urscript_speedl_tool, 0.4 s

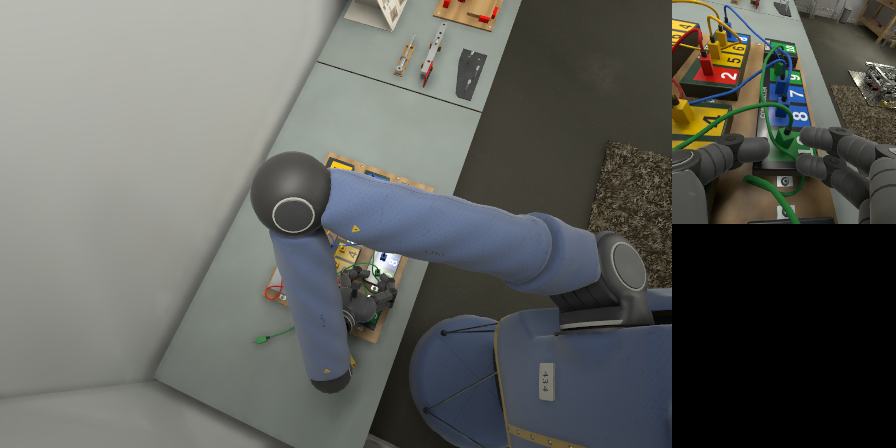R 53 1093 214, 45 60 67, 88 -14 -46, 27, tips 0 -25 158, 15 24 160, -15 23 160. Base. Camera 2005, -5 95 32, 100 5 0

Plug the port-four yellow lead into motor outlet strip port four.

speedl(in_tool([0.043, 0.042, -0.091, 0.00, 0.00, 0.00]), a=5)
rq_move(210)
set_thumb([0.000, 0.000, 0.000])
set_index([0.000, 0.000, 0.000])
set_middle([0.000, 0.003, 0.000])
set_base([0.000, 0.000, 0.000])
